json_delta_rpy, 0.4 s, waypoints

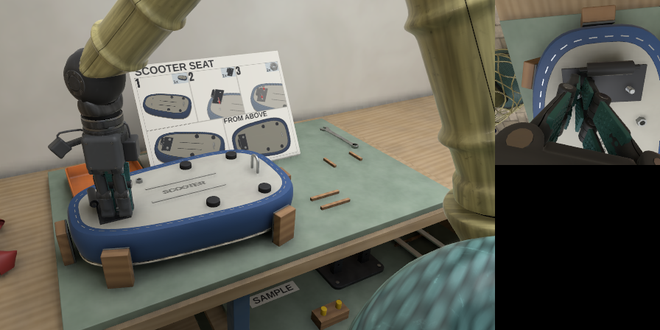R 663 -78 130, 1 1 -100, 72 -70 0, 6. Camera 113 211 521, 57 -67 -47, -76 -65 0

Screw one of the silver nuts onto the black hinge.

{"arm": {"position": {"x": -0.8, "y": -0.6, "z": 3.8}, "rotation": {"roll": 0.0, "pitch": 0.0, "yaw": 2.3}, "grip": 0.15}}
